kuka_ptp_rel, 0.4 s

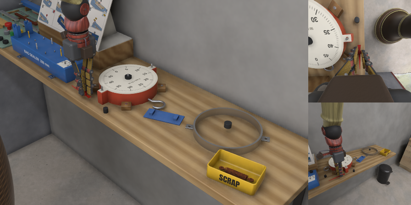R joints 1 20 41 92 0 26 100, 547 -9 44, 0 0 -100, -98 19 0, 11. Torso joints 313. Camera -236 -845 723, 68 48 -55, 58 -82 0

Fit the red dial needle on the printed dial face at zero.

PTP_REL {A1 2.58, A2 0.89, A3 -4.81, A4 -4.63, A5 -0.06, A6 8.48, A7 -3.06}
GRIP(0.0)
